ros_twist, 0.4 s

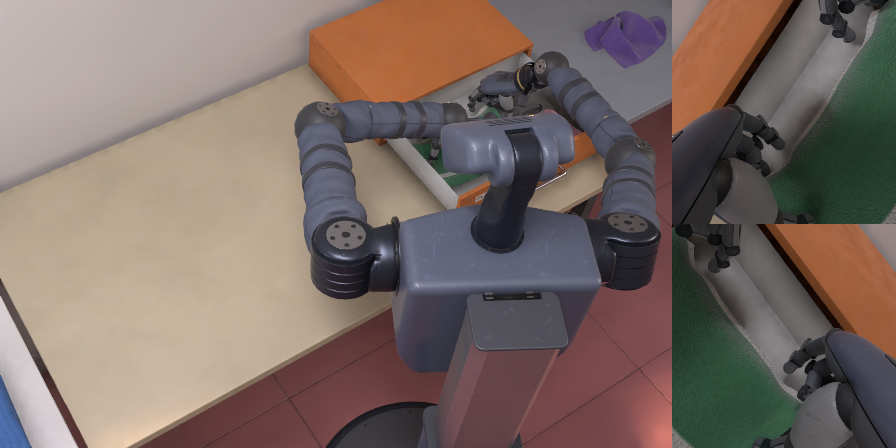R 700 -170 54, 0 0 -100, 59 81 0, 46, tips 15 5 124, 15 89 125, 6 43 74, -10 40 66, -22 39 59. L 610 -15 54, -1 7 -100, -99 -11 0, 46, tips 15 -5 124, 15 -88 125, 6 -44 74, -10 -40 66, -21 -39 60. Base. Camera -746 340 1615, 59 -7 -80, -6 -100 4

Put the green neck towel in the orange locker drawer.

right_twist: {linear: {x: -0.003, y: -0.005, z: 0.166}, angular: {x: 0.00, y: 0.00, z: 0.00}}
right_gripper: {position: 0.046}
right_thumb: {thumb_x: 0.000, thumb_y: 0.000, thumb_z: 0.000}
right_index: {index_x: 0.000, index_y: 0.000, index_z: 0.000}
right_middle: {middle_x: 0.000, middle_y: 0.000, middle_z: 0.000}
right_ring: {ring_x: 0.000, ring_y: 0.000, ring_z: 0.000}
right_little: {little_x: 0.000, little_y: 0.000, little_z: 0.000}
left_twist: {linear: {x: -0.003, y: -0.002, z: 0.166}, angular: {x: 0.00, y: 0.00, z: 0.00}}
left_gripper: {position: 0.046}
left_thumb: {thumb_x: 0.000, thumb_y: 0.000, thumb_z: 0.000}
left_index: {index_x: 0.000, index_y: 0.000, index_z: 0.000}
left_middle: {middle_x: 0.000, middle_y: 0.000, middle_z: 0.000}
left_ring: {ring_x: 0.000, ring_y: 0.000, ring_z: 0.000}
left_little: {little_x: 0.000, little_y: 0.000, little_z: 0.000}
cmd_vel: {linear: {x: 0.000, y: 0.000}, angular: {z: 0.000}}
